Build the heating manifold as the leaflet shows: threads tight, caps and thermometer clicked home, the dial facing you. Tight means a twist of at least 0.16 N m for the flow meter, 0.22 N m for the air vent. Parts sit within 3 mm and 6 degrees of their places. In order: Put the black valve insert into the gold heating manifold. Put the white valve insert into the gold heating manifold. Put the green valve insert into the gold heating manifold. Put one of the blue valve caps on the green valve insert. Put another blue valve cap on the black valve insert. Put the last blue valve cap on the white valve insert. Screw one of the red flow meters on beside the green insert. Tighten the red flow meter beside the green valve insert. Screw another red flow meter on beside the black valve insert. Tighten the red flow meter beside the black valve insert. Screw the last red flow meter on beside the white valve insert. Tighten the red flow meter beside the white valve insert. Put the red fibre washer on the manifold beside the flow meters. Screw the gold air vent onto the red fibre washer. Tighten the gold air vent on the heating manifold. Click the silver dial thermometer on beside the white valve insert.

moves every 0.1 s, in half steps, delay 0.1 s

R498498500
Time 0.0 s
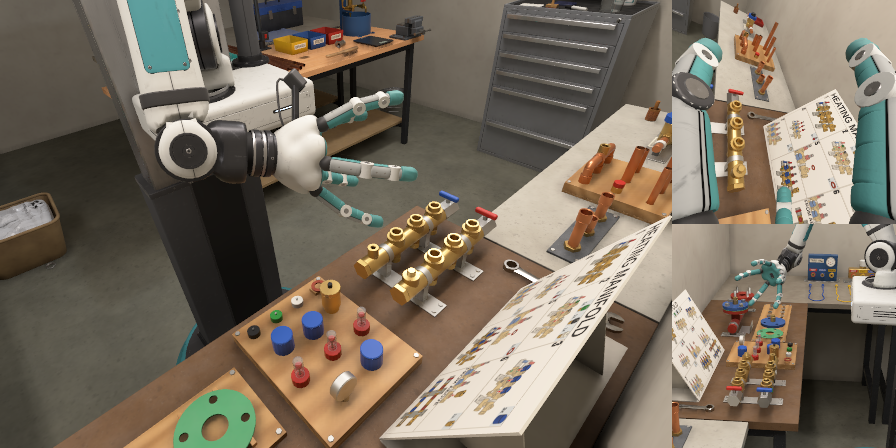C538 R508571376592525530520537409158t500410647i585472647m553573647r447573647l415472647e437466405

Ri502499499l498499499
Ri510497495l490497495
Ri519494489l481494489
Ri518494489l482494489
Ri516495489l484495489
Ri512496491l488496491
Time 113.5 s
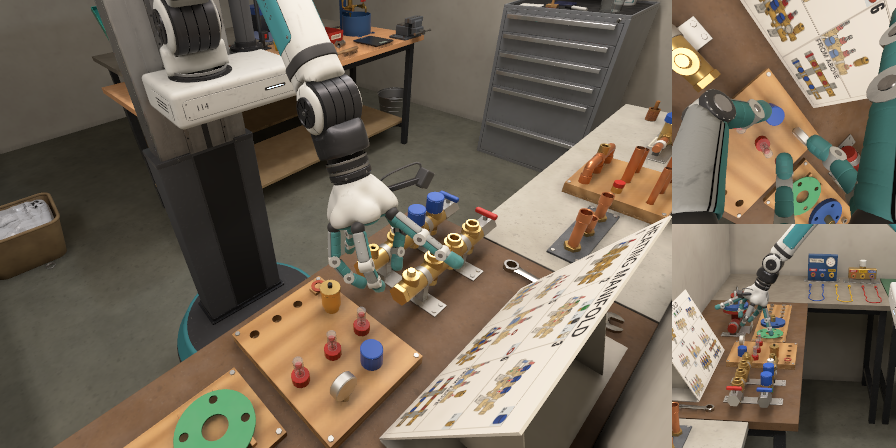C538 R509609354524591466428494431047t500468646i611464631m518526646r481526646l389464631e451479434

R487548466517478523500
R491552477519478521500
R493550487521476520500
R497544495520476518500
R500532498519482514500
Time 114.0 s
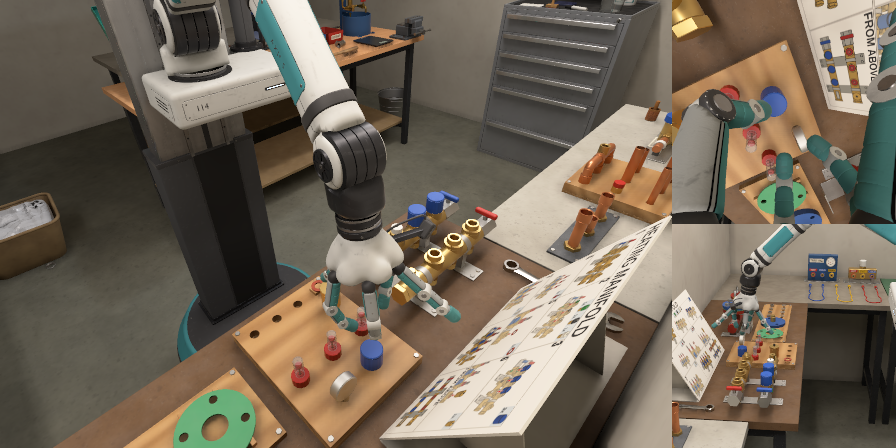C538 R505622346509599487446494416047t500468646i611464631m518526646r482526646l389464631e456496421

R500520500517488511500
R498508500509494506500
hold
R498498500500500500500
hold
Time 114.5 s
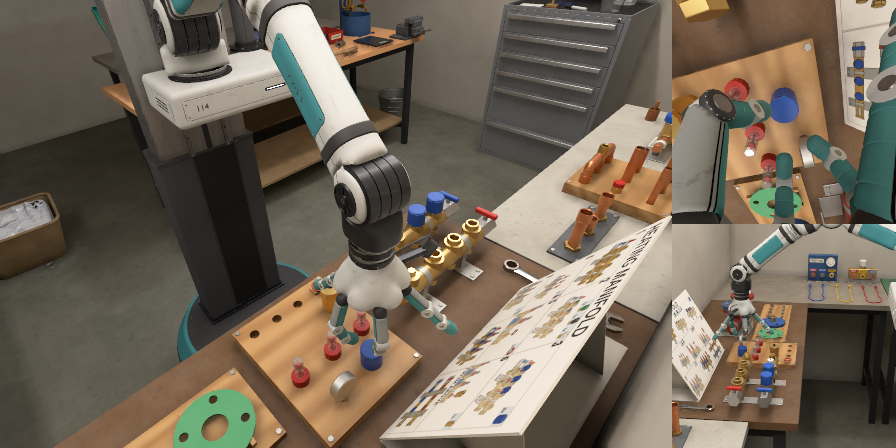C538 R505627346500600500455500410047t500468646i611464631m518526646r481526646l389464631e459506417

hold
R500518500
R500538500
R500554500
R500556500500500500500m499499500r500499500l498499498
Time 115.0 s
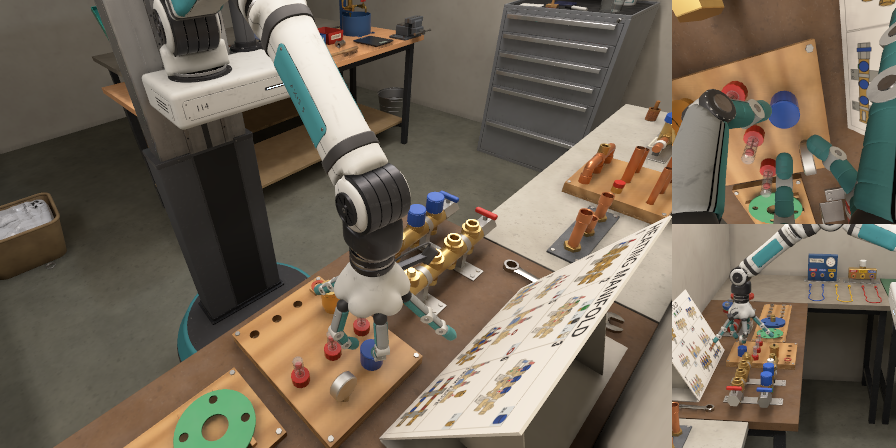C538 R505632346500600500455500411047t500468646i611464631m518526646r481526646l389464631e460509416

R498546502t500504500m497496500r502496500
R498526502t500507500m495494500r505493500
R498510502t500509500m497496500r503496500l499500499
Rt500504501m497496500r503496500
R498498500t500499500m500499500r501499500
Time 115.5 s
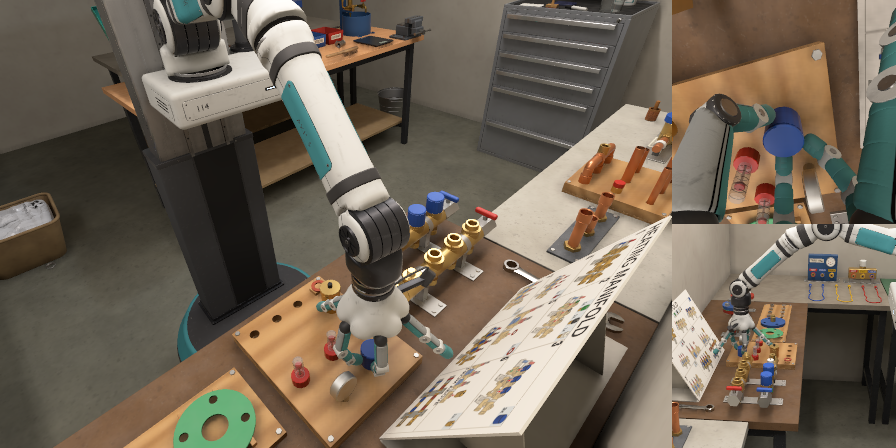C538 R506642346500600500455500411036t500474646i611464631m515521647r484521647l388463630e461517414

Rt500509495i499500500m494491495r507491495l501500500
Rt500520488i497501503m489484490r512484490l503501503
R498486500t500525485i494502505m486482487r514481487l506502505
R498472500500498500500t500526484i494502505m485481487r514480487l506502505
R498454502500492500500t500526484i494502504m485481486r514480486l506502504
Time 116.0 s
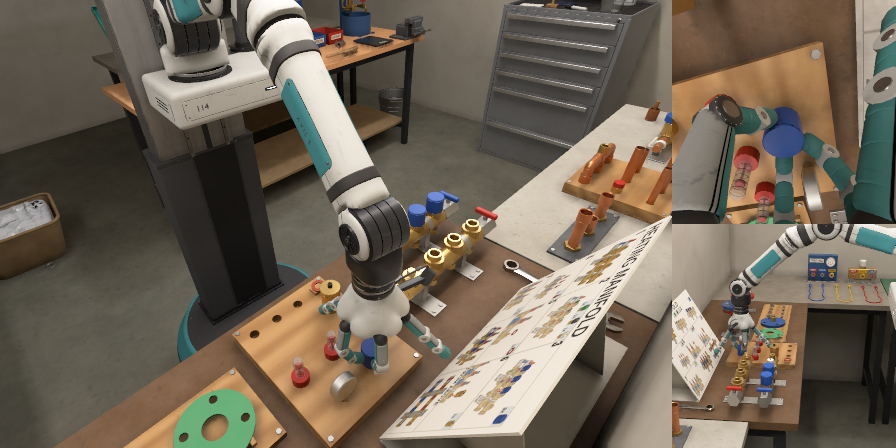C538 R506640346500600500456500410031t500476645i606466635m514519646r486520646l394466635e461516414

R499442504500484500500i495502504l505502504
R502438518500476500500i496501503r515479485l504501503
R507444535500468500500i495502503l505502503
R513454554500466500500i499500501l501500501
R518466568500466500500i499500500l501500500
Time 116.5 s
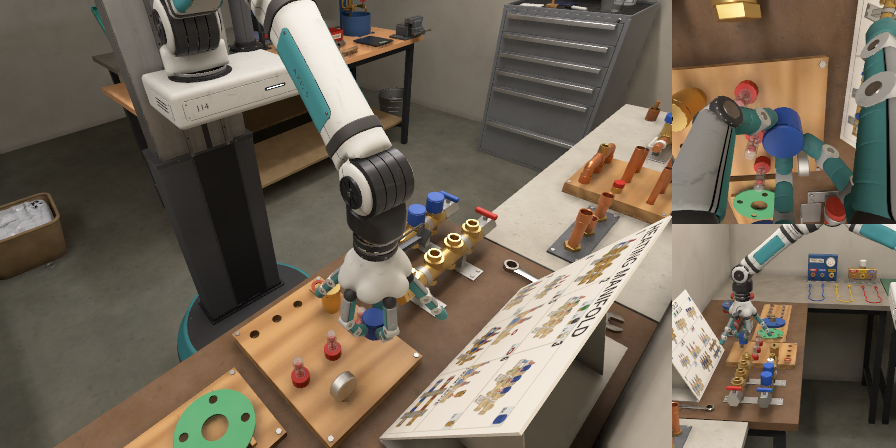C538 R507626351500600500476500403031t500476645i598468641m514519645r486520646l402468641e460504418

R519476574502464500500i498501501l502501501
R520482576502464500500
R520484578500466500500i496501502l504501502
R520484580500466500500
R520484578500464500500i496501502l504501502
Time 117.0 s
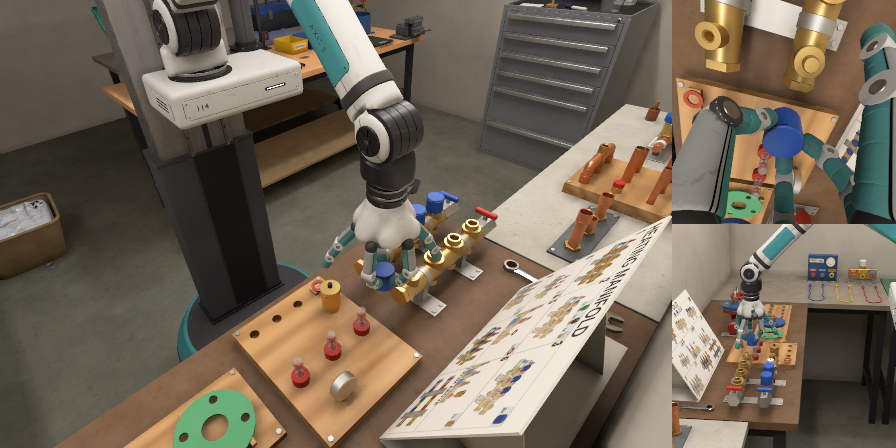C538 R513621372500600499509499400031t500476645i595469642m514519645r486520646l405469642e462492429

R520486576502464500500
R520486576502466500500i497501502l504501502
R520484578500466500500
R518484578500464500500
R518484576502464500500
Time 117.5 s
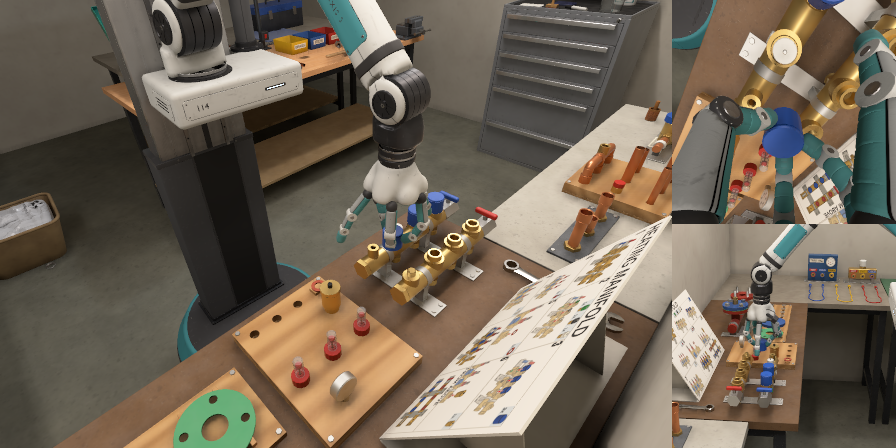C538 R519617393500600499542499409031t500476645i591470645m514519645r486520646l409470645e464483440

R516486566502466500500i501500499l502501500
R513490552500468500500
R507500535500472500500
R504508520502480500500i498501500m485481486
R499506506502490500500
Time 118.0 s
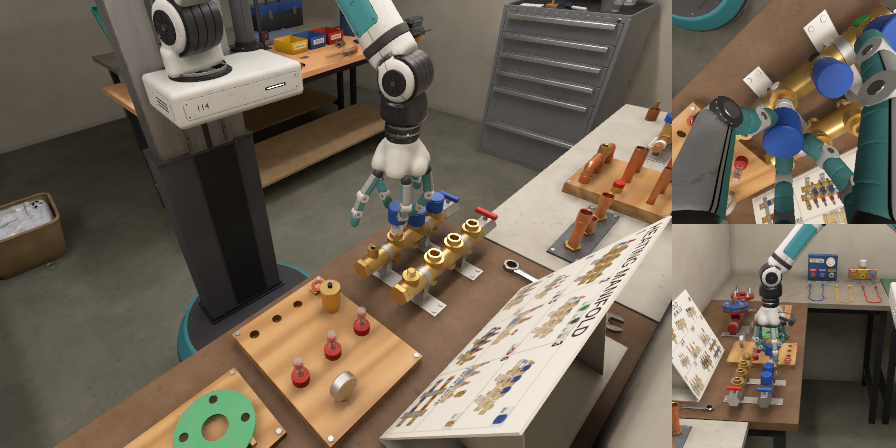C538 R523615407500600500567500425031t500476645i592470644m514519645r486520646l412471645e465478448

hold
hold
hold
R498510500
R496520501
R496528501
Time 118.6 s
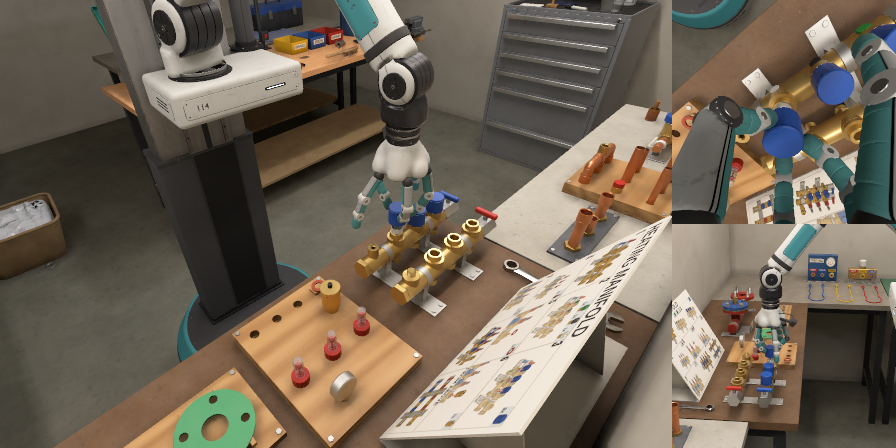C538 R523617408500600500569500427031t500476645i589471644m513519645r486519646l412471645e466479448

R498528500
R498526500
R498520500
R498516500
R496516501
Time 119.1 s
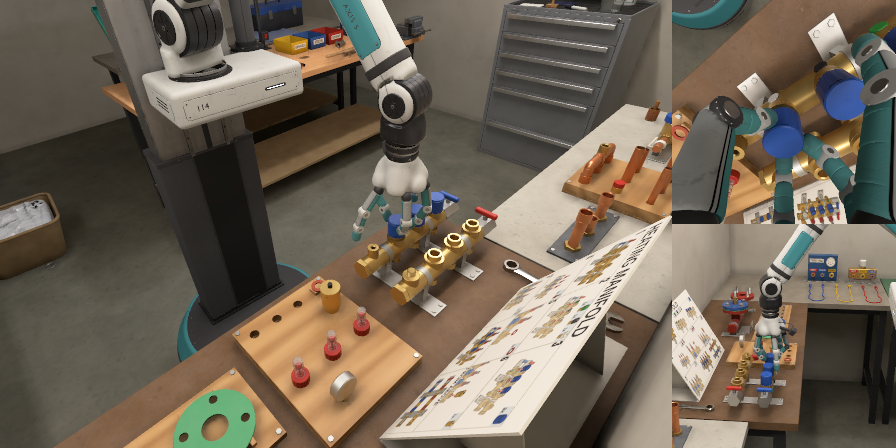C538 R523625408500600500568500427031t500476645i589471644m513519645r486519646l412471645e469484446

R496514501
R496516501
R498510500
R498502500
R496496501500500500500
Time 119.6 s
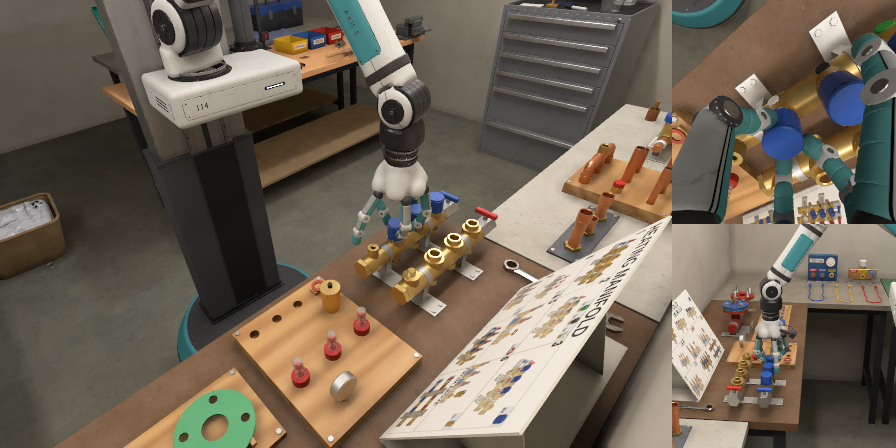C538 R523626408500600500568500427031t500476645i589471644m513519645r486519645l412471645e470485445

R496492501
hold
R498492500i500500501m486480486
hold
hold
R498496500
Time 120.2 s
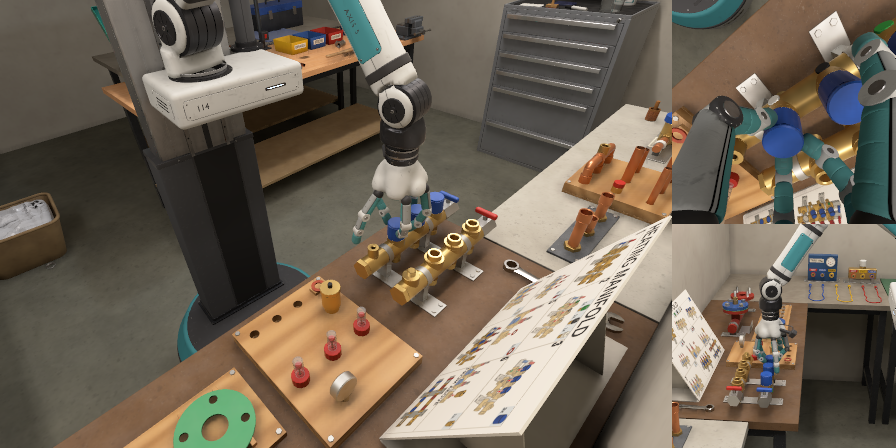C538 R523626408500600500568500427031t500476645i590471645m513519645r486519646l412471645e470484445

R498498500t500520489m489485490r512484490
Rt500507497m496495497r504494497
Rt500499500m500501500r500501500
hold
Rm500501500r500501500
Rt500500499m501500500
Rt500497500i505498498m503503500r498503500l496499498
hold
Rt500498500i503499498
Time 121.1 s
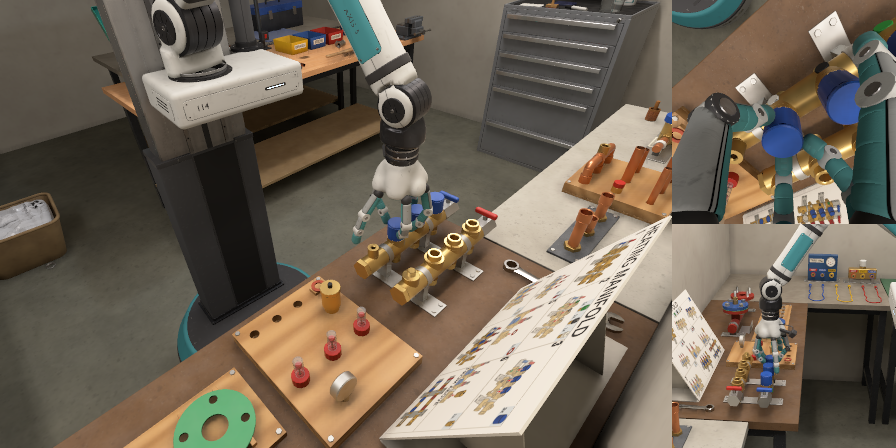C538 R523626408500600500568500427039t500472645i592470644m516522646r484522646l410471644e470484445

Rt500499500i508498495m501502500l491497495
R496496501i510497494r499501500l485495491
R496478501t500499501i512496492m501501501
R496460501i509497493m501501501l491497494
R498452500t500499501i506498495l493498494
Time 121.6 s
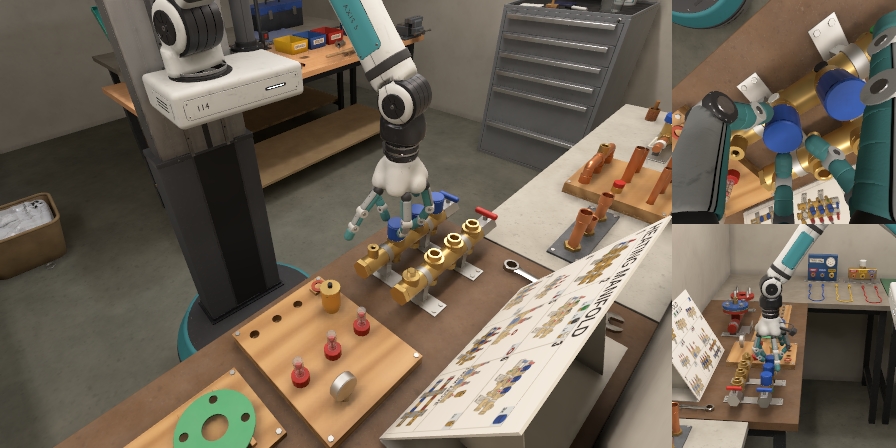C538 R523623408500600500568500427044t500470646i605466637m518524646r482524646l395466635e469483446

R498454500i504499497r500501500l494498495
R498472500i504499497l495498496
R498490500i504499497
Ri504498496
hold
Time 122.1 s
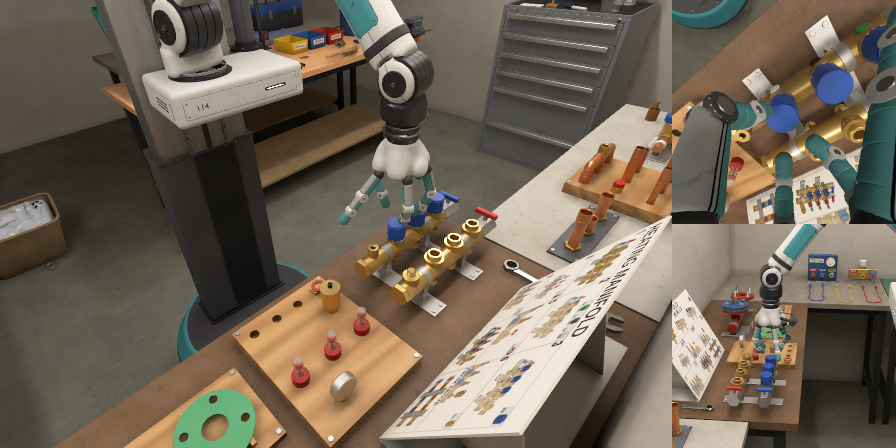C538 R523616408500600500568500427045t500469647i610465632m518525647r482525646l387463629e466479449

Rt500499500m500501500
Rt500491503i497501502m505507503r495507503l504501503
Rt500474505i488504509m516522505r484522505l512504509
Rt500456503i480507514m527537503r473537503l520507514
Rt500456498i478507513m529539497r471539497l522507513
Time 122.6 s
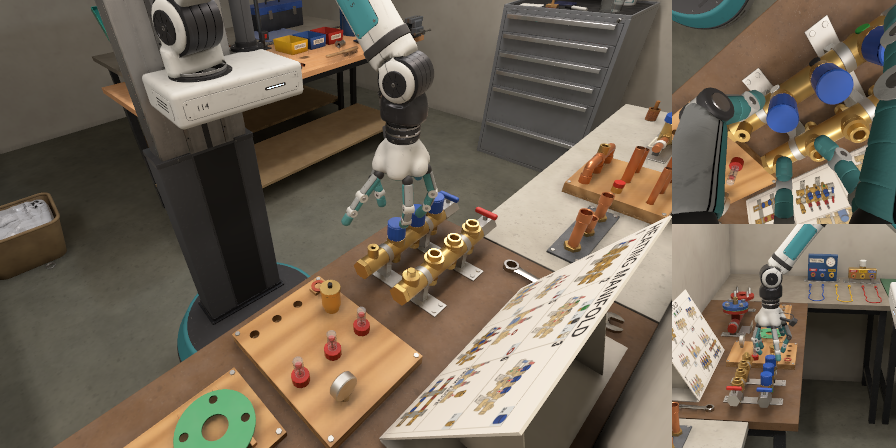C538 R523616408500600500568500427079t500451651i605466635m528538651r472538651l395466635e466479449

Rt500468495i484505509m520528495r480528495
Rt500483495m510514495l509503504
hold
Rt500497499
Rt500499500
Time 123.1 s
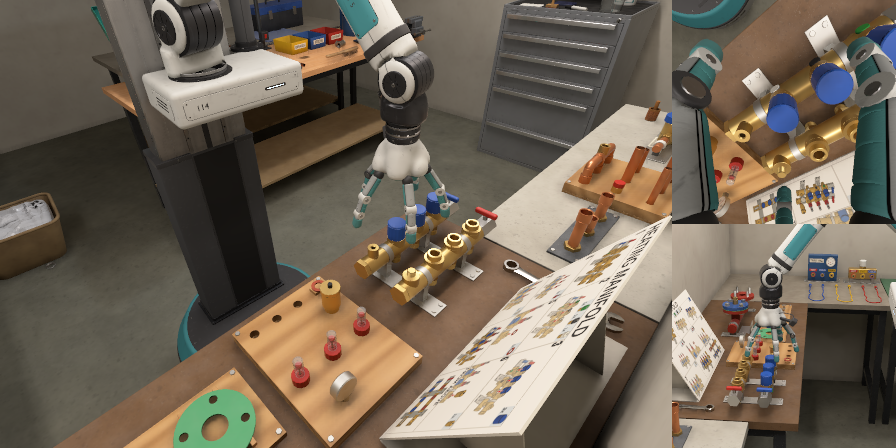C538 R523616408500600500568500427158t500410647i586472646m552572647r448572647l414472646e466479449

Rt500505500i498501500m499499500r501499500l503501500
R496494501495494495500t500509500i495502500m497496500r503496500l506502500
R496490501492488489500t500511500i492503500m495493500r504493500l508503500
R496486501489484488500t500510500i491503500m494492500r505492500l509503500
R494484501487480486500t500507500i490503500m494492500r506492500l510503500
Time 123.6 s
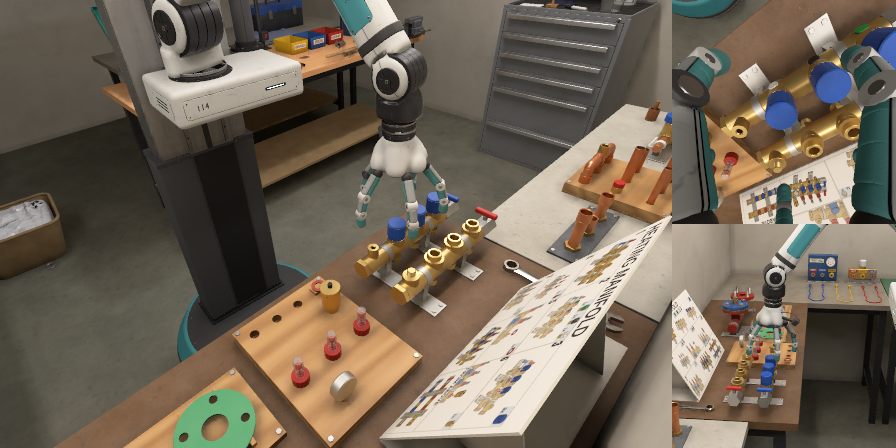C538 R523615408505600496573494431147t500420647i579475647m548567647r451567647l422475647e464477450

R496480499485476487500t500505500i490503500m494492500r506492500l510503500
R493476497485476487500t500504500i490503500m494491500r506492499l510503500
R493476495485476487500t500505500i490503500m494491500r506492500l510503500
R490476492483476487500t500506500i490503500m494491500r506492500l511504500
R489482486483478489500t500507500i489503500m494491500r506491500l511504500
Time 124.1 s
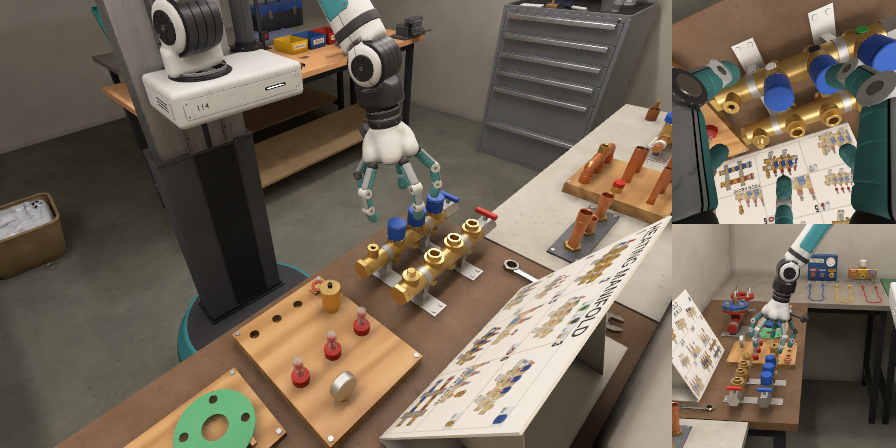C538 R522609407520597485584475451120t500430647i564479647m539553647r460554647l437479647e458471454

R488488482482478491500t500508500i489504500m493491500r507491500l511504500
R485492479482478493500t500508500i489504500m493491500r507491500l511503500
R485496477483478495500t500508500i489504500m493491500r507491500l511503500
R484502471485478499500t500508500i489503500m493491500r507491500l511504500
R483508469489478504500t500509500i489503500m493490500r507491500l511504500
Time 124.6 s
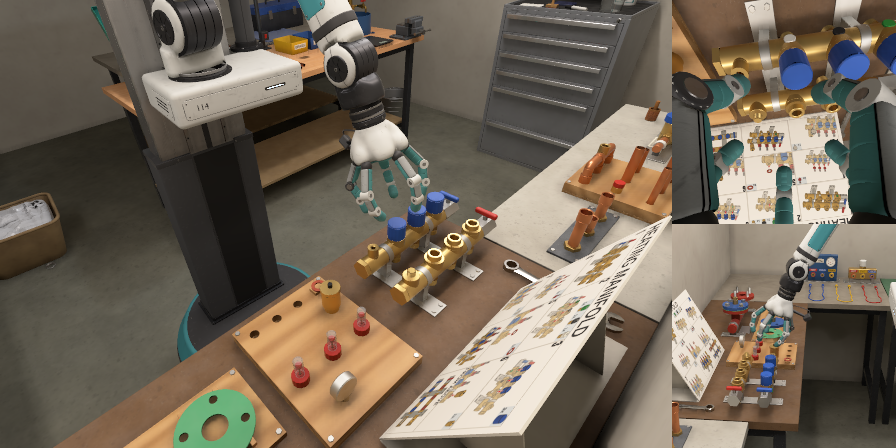C538 R520607401530592475590464475090t500442647i547485647m529540647r470541647l454485647e453468455

R483510469489480508500t500509500i489504500m493490500r507490500l511504500
R481510469489480508500t500510500i489504500m493490500r507490500l511504500
R481512469491478508500t500511500i489504500m493491500r507490500l512504500
R481512469491478508500t500511500i489504500m493491500r507490500l512504500
R481510469491478508500t500511500i489504500m493490500r507490500l511503500
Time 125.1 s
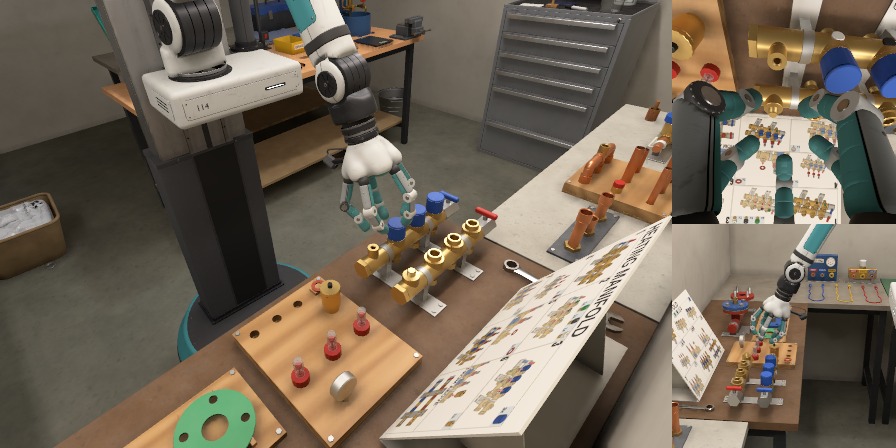C538 R516611392529592473595469498056t500457647i531490647m519526647r481527647l470491647e453470450

R483510469491480508500t500511499i494502499m496494499r504495499l505501499
R483510469491480508500t500511499i494502499m497495499r504495499l504501499
R483512469492478510500t500511500
R481512467492478510500t500502499i495501498m497496498r503496498l504501498
R481510469491478508500t500510495i482506491m489485491r511484491l518506491
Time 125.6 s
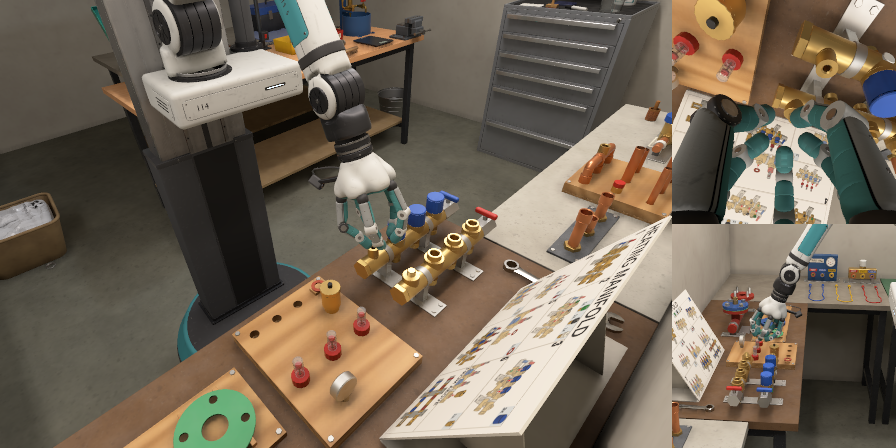C538 R512614383527592471596478520030t500474647i521493646m513518646r487518646l479493646e454473445

R482510471491480508500t500502500i500500501m500500501r500500501l500500501
R483510469491480508500l496499503
R483512469492478510500t500499503i508497504m505507504r495507504
R481512469492478510500t500504498i494502497m497495497r503495497l506502497
R483510469497478513500t500502500i501499500m501502500r499501500l499500500
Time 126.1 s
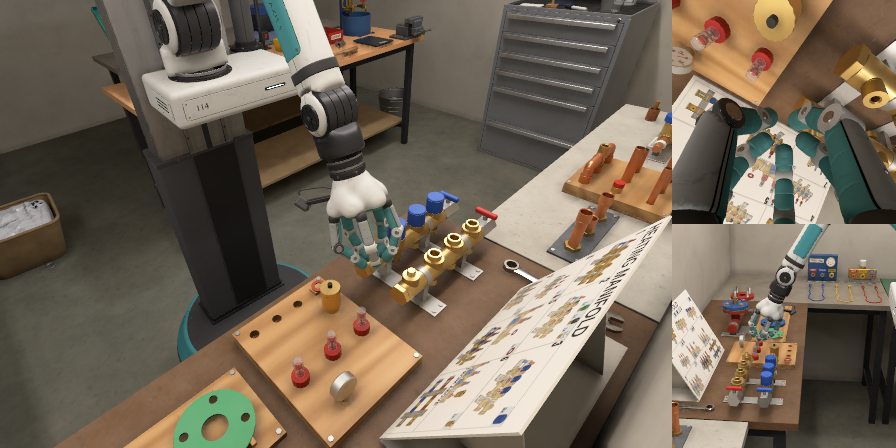C538 R508618375525592470591488540026t500477646i519494646m512516646r488516646l481494646e454477439

R483510469503478516500i502499501
R483510467508478517500m503504502
R485510468508478519500l497499501
R486510470510478518500
R487510474511478516500i501500500
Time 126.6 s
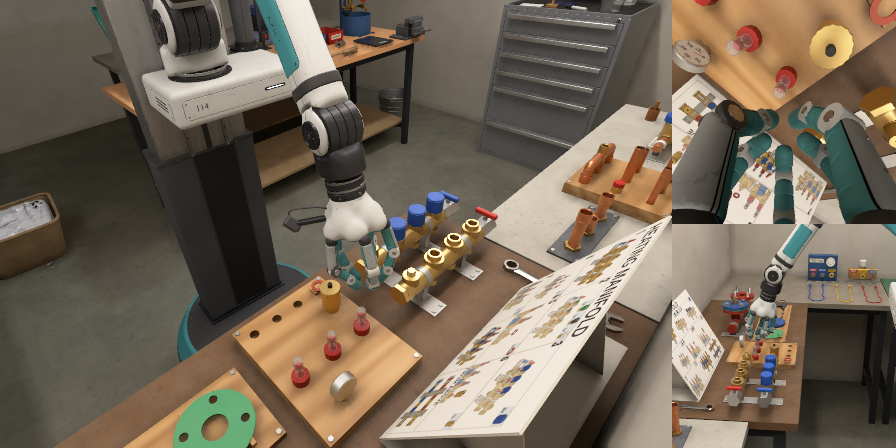C538 R504621366516596478581500559026t500479646i520493647m513517647r488517646l480494646e454482433

R490510480511478516500
R492512483511476516500
R494514489513476514500
R497514495515478511500
R498510498514482509500
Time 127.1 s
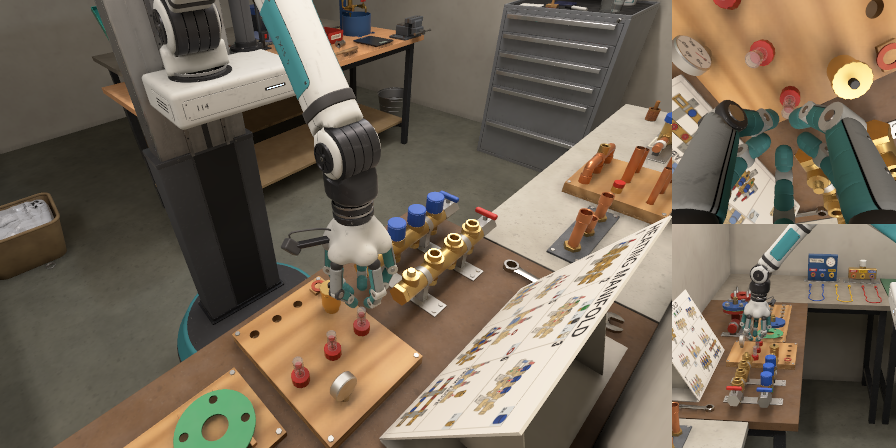C538 R502625361505600493566502575026t500479646i520493647m513517647r488517646l479493646e457490426

R498506498512486508500
R498502500505492505500
hold
R498498502500500500500
hold
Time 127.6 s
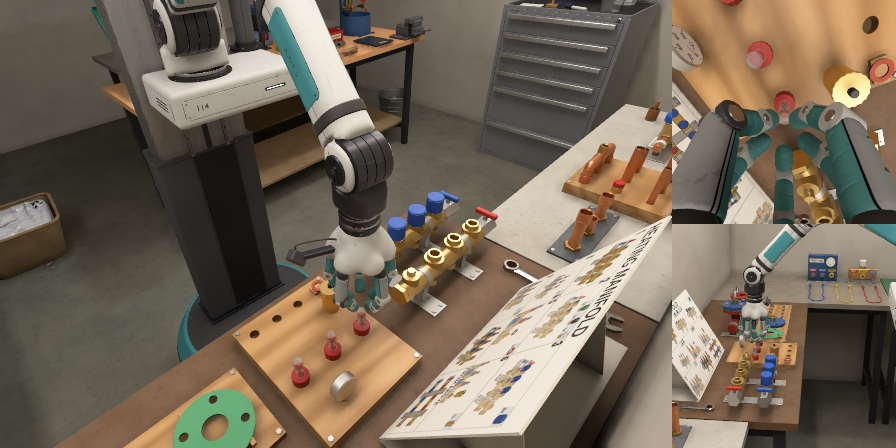C538 R502627361500600500559500581026t500479646i520493647m513517647r488517646l479493646e458495423

R498500500
R498512500
R500526500
R500534500
R498536502t500501500i498501500m499499500r501499500l501500500
R498530502t500504500i495502500m497496500r503497500l504501500
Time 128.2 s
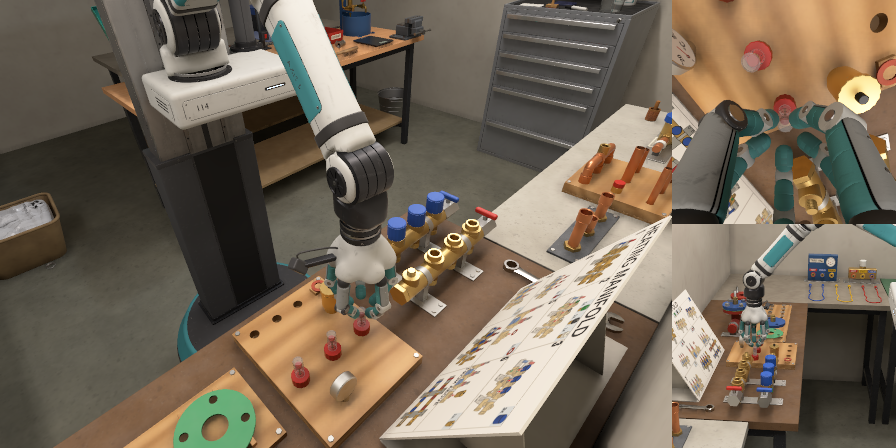C538 R502632361500600500559500581026t500479646i520493647m513517647r488517646l479493646e460498422

R498520500t500504500
Rt500505500i495502500m497496500r503496500l504501500
Rt500504500m497497500r502496500l504501500
Rt500502499i496501498m497497498r502497499l503501499
Rt500506497i489503494m493491494r506492495l510503495
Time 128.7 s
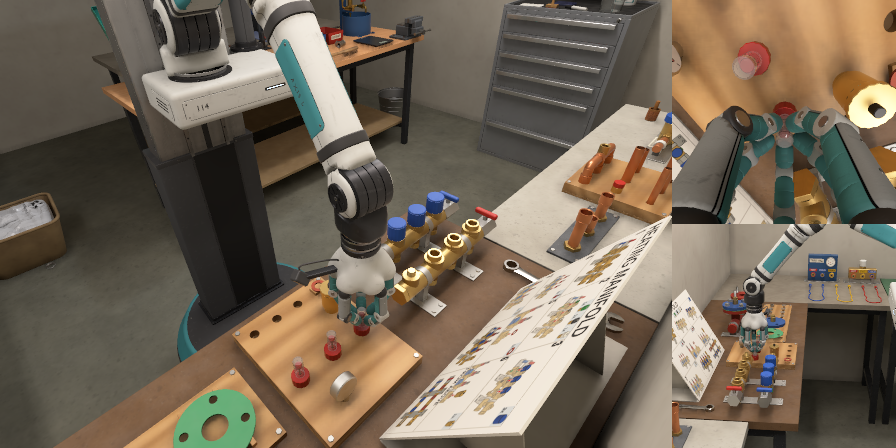C538 R502637361500600500559500581015t500484646i515495647m509513647r491513647l484495646e461501420

R498496500t500507496i489503494m493490494r506491494l510503494
R498482500t500508496i489504494m493490494r507491494l511504494
R496464503i488504493m493490493r507490493l511504493
R496440503500492500500t500508496
R498422502500484500500i489504494m494491494r507491494l511504494
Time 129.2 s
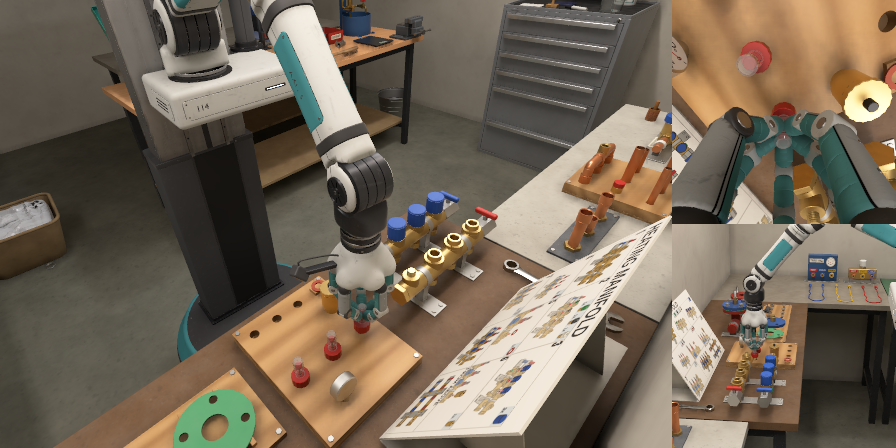C538 R502633361500600500559500581011t500486646i512496646m507511646r492511646l487495645e460499422

R507412507500474500500t500507496l510504494
R520416518502468500500
R542434534502466500500
R561456551500464500500i490503494r506492494
R572478561500464502500m495492495l509504495
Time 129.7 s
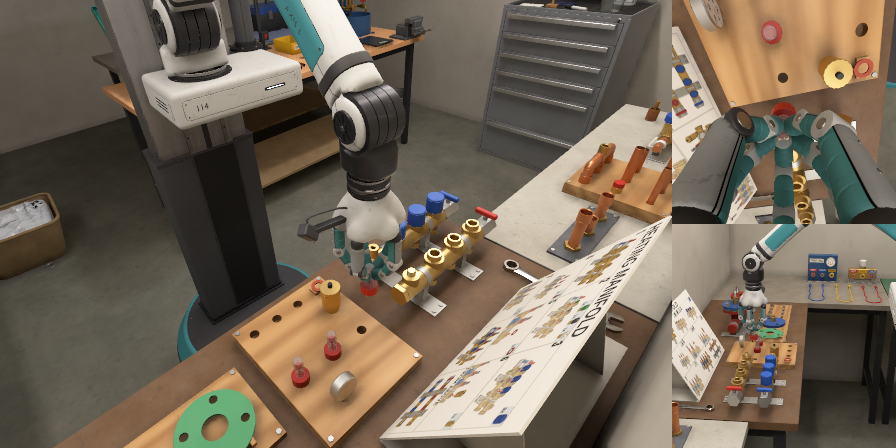C538 R507612366501600500537500593011t500486646i512496646m507511646r492511646l487495645e458487430

R574488564500464500500
R574496564500464500500
R574496564500464500500
R574496562502464500500
R574496562502464498500
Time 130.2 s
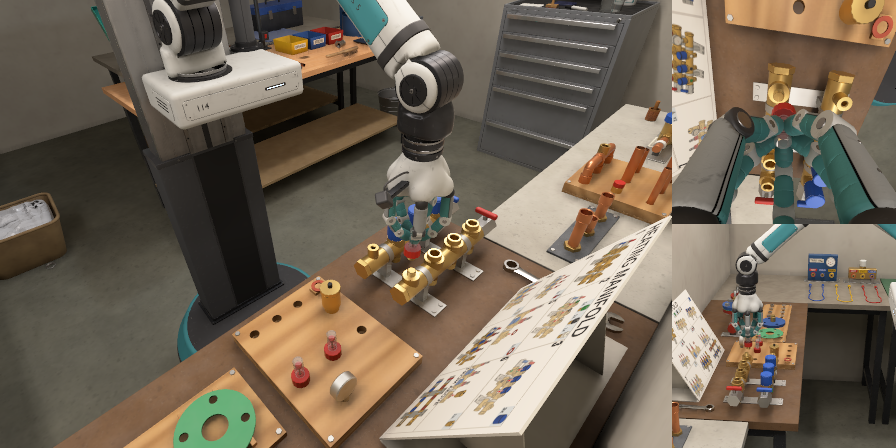C538 R528610383499600500504501600011t500486645i512496646m507511646r492511645l486495645e467487439

R574496562500464498500
R574496564500466500500
R576494564500466500500
R574496562502464498500
R567498558502464498500
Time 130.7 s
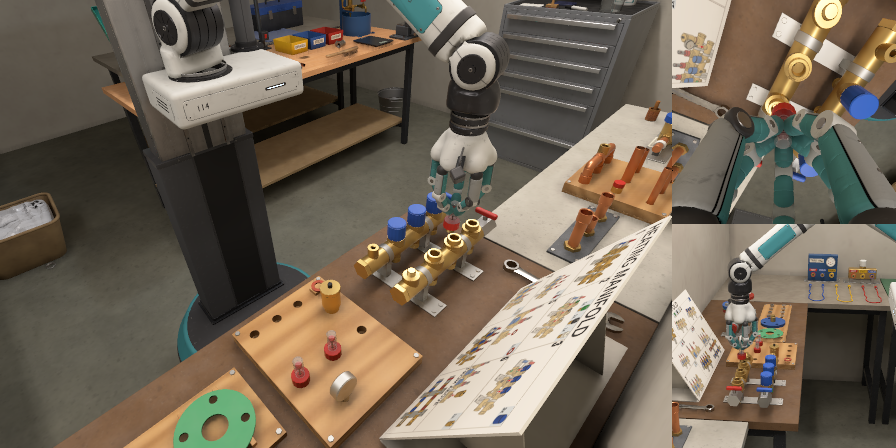C538 R549609401499600500470500595011t500486645i512496646m507511646r492511645l486495645e477491446

R557500550500466498500
R537510533500472500500
R518518517500480500500
R503514505502490498500
hold
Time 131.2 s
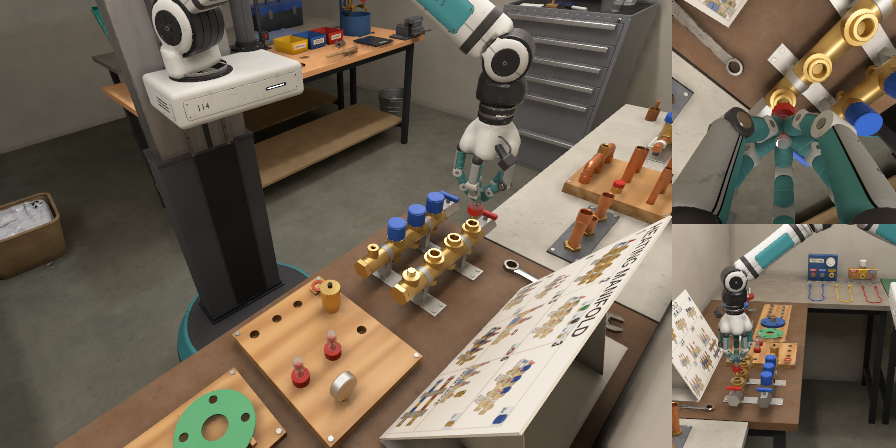C538 R563611412499600500444500583011t500486645i512496646m507511646r492511645l486495645e484497451

hold
hold
R496508499
R494518499
R496520499498500500500l510504494
